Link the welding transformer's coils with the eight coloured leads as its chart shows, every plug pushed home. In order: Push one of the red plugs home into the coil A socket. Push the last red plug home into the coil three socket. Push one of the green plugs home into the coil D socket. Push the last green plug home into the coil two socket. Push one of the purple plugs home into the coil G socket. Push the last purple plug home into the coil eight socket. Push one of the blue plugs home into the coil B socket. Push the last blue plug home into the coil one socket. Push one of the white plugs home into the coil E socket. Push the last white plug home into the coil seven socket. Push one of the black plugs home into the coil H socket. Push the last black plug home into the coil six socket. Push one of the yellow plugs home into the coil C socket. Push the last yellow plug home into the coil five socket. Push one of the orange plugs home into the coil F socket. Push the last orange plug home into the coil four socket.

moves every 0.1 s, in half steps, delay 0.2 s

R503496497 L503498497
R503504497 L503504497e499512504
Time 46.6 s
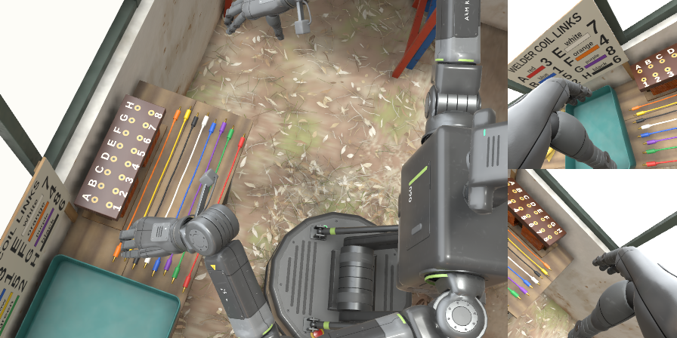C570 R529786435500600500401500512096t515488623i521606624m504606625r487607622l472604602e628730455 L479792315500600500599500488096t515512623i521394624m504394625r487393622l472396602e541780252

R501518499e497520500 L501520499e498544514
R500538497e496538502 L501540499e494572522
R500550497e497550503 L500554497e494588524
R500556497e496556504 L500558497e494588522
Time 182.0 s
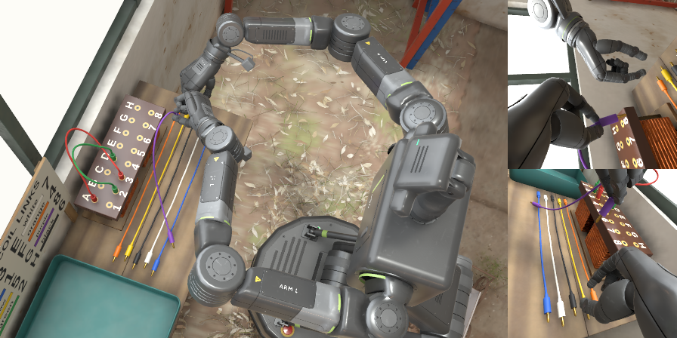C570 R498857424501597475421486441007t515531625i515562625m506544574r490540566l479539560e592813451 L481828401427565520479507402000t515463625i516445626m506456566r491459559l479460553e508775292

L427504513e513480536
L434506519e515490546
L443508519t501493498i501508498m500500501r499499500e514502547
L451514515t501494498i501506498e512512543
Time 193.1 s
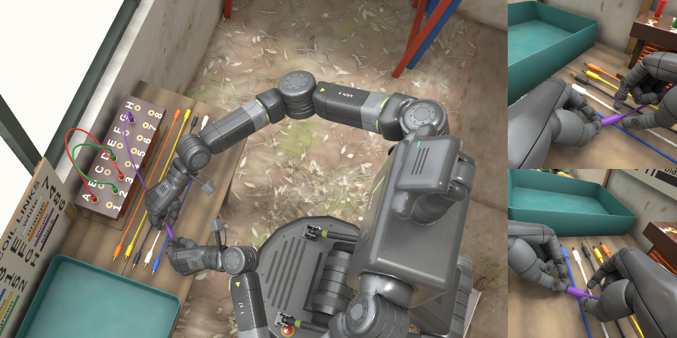C570 R479875344508592461416485448006t515532625i516562625m506544574r490540566l479539560e561826416 L485877333467574559587500549000t516456623i517447625m507456568r490459561l479460555e542847241

hold
Lm500500499l500499499
Lt500493498i501507498r500500499
hold
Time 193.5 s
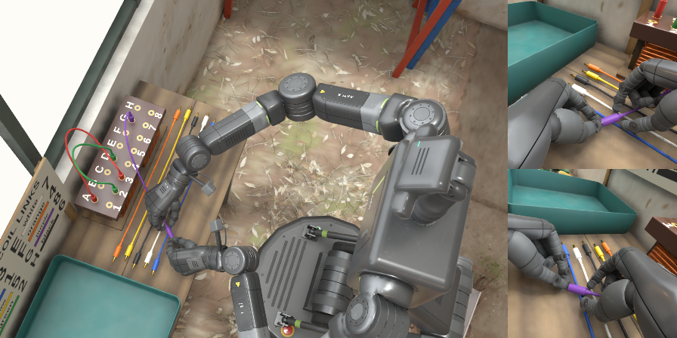C570 R479876344508592461416485448006t515532625i516562625m506544574r490540566l479539560e561827416 L485877333467574559587500549000t516455624i517447626m507455566r490458559l478460553e542847241

R503498500
R503494500t500501499 Li501508497
Rt500506499i500496500
R501494501t500505500
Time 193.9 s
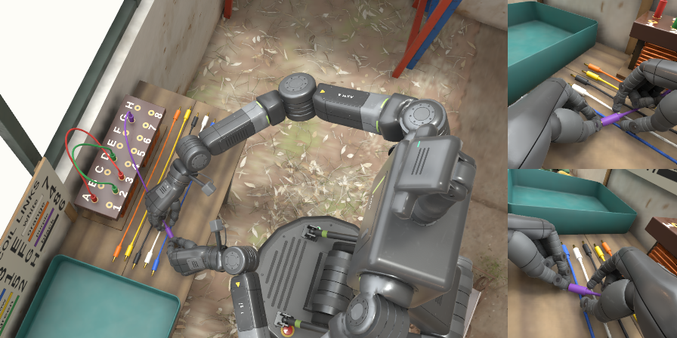C570 R479875344508592461416485448005t515532625i516562625m506544574r490540566l479539560e561827416 L485877333467574559587500549000t516455624i517447626m507456566r490458558l478459553e542847241

Ri501495500
Rt500503500i501495500
Rt500505500i500500499
Rt500502499i500497499
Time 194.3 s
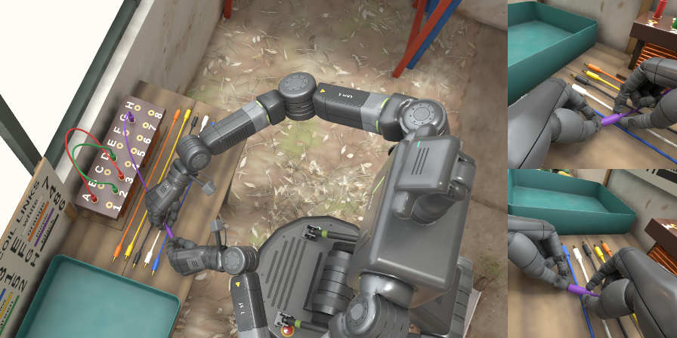C570 R479875344508592461416485448000t515537625i516557626m506544574r490540566l479539560e561826416 L485877333467574559587500549000t516455625i517447626m507456566r490458558l478459553e542847241

Rt500506498i501492498m500500499r500500498l500501499
Rt501507498i502490498m500500497r500500497l501500497
Rt500506498i501492498l501500497
Ri501494498m500500497r500500497l501500497
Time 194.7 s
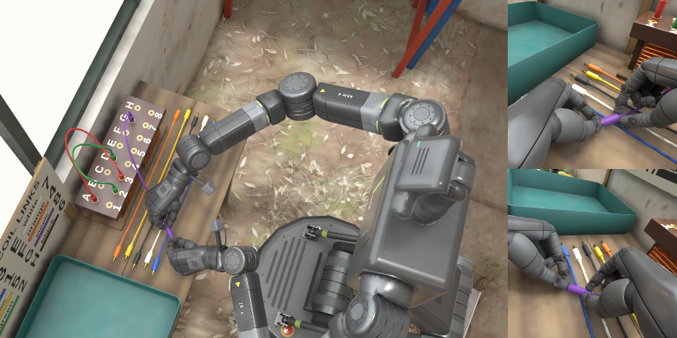C570 R479875344508592461416485448000t515538624i516556626m506544573r490540565l479539558e561826416 L485877333467574559587500549000t516456625i517447626m507456566r490458558l478459553e542847241

Rm500500497r500500497
Rm500500497l500501498
Rm500500497r499501498
hold
L504488496t500497498i501504498m500500501r500500501l501501501
R503498500 L508470488t500505500i500497500m500501505r500502503l501502503
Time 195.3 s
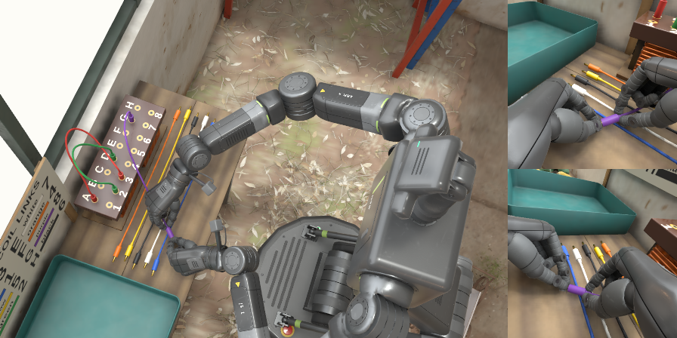C570 R479875344508592461416485448000t515538624i516556626m506544568r490541561l479540555e561826416 L485877333467574559587500549000t516456625i517448625m507456566r490458558l478459553e542847241

R507484498503496505500 L514454478t500512500i499491500m500501508r500501507l500501503e493480475
R513466498505492510500 L520448469t500512500i499491500l500502503e494474468
R520448505508486515500 L521452468i499493500m500500502r500500504l500501503
R525442517512484519500e509468543 L517462475m500500501
